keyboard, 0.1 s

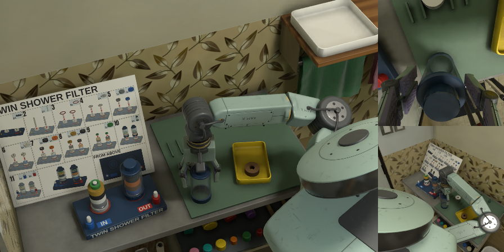R -15 1352 1131, 1 100 0, 100 -1 4, 74. Base. Camera 1443, -2 71 70, 100 3 0

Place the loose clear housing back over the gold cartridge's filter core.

> x27
